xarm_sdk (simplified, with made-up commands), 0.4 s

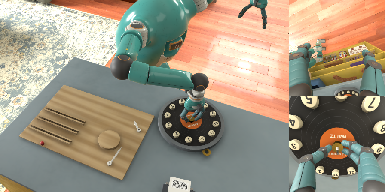R 515 -288 42, 1 0 -100, 34 94 0, 23, tips 0 -21 144, 12 20 146, -12 19 146. L 370 382 186, 0 0 -100, 100 -2 0, 126, tips 0 75 145, 12 -74 147, -12 -74 146. Base. Camera 870 -916 986, -48 45 -75, 69 73 0
right.set_servo_cartesian([514.8, -288.2, 41.7, 179.8, 0.2, 159.9])
right.set_gripper_position(154)
right.move_thumb(0.0, -20.6, 144.4)
right.move_index(11.5, 19.5, 145.8)
right.move_middle(-11.5, 19.3, 145.9)
left.set_servo_cartesian([370.0, 381.8, 186.1, 179.9, -0.3, 89.1])
left.set_gripper_position(850)
left.move_thumb(0.0, 75.2, 145.3)
left.move_index(11.5, -74.1, 146.6)
left.move_middle(-11.5, -73.7, 146.4)
base.move(0.0, 0.0, 0.0)

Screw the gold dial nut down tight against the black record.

right.set_servo_cartesian([516.1, -288.5, 39.7, 179.9, 0.1, 212.8])
right.set_gripper_position(161)
right.move_thumb(0.0, -20.5, 144.6)
right.move_index(11.5, 19.0, 145.9)
right.move_middle(-11.5, 20.1, 145.8)
left.set_servo_cartesian([370.3, 381.7, 185.6, 180.0, -0.3, 89.1])
left.move_index(11.5, -73.3, 146.2)
left.move_middle(-11.5, -73.7, 146.3)
base.move(0.1, -0.1, 0.0)
